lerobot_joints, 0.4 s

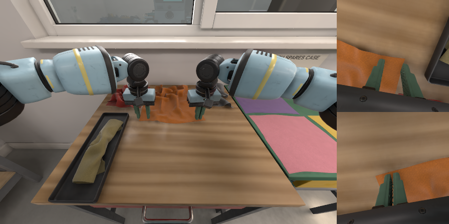R joints 135 25 -97 81 98 -87 49, 605 -130 802, 0 1 -100, -10 100 0, 4. L joints 139 20 -104 76 103 -84 53, 612 107 801, 0 1 -100, 3 100 1, 32. Torso joints 243. Base. Head 0 42. Camera 246 0 1149, 74 0 -67, 0 -100 0
{"right_j1.pos": 134.6, "right_j2.pos": 25.0, "right_j3.pos": -96.8, "right_j4.pos": 80.6, "right_j5.pos": 97.6, "right_j6.pos": -87.4, "right_j7.pos": 49.4, "right_grip.pos": 4, "left_j1.pos": 138.7, "left_j2.pos": 19.6, "left_j3.pos": -103.9, "left_j4.pos": 76.0, "left_j5.pos": 103.0, "left_j6.pos": -84.0, "left_j7.pos": 52.7, "left_grip.pos": 29, "t1.pos": 242.5, "forward.pos": 0.0, "left.pos": 0.0, "turn_left.pos": 0.0, "pan.pos": -0.1, "tilt.pos": 42.0}

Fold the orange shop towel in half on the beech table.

{"right_j1.pos": 134.3, "right_j2.pos": 25.2, "right_j3.pos": -96.4, "right_j4.pos": 80.7, "right_j5.pos": 97.2, "right_j6.pos": -87.6, "right_j7.pos": 45.1, "right_grip.pos": 36, "left_j1.pos": 138.4, "left_j2.pos": 18.1, "left_j3.pos": -103.4, "left_j4.pos": 75.5, "left_j5.pos": 102.9, "left_j6.pos": -84.2, "left_j7.pos": 52.2, "left_grip.pos": 36, "t1.pos": 242.5, "forward.pos": 0.0, "left.pos": 0.0, "turn_left.pos": 0.0, "pan.pos": -0.1, "tilt.pos": 42.0}
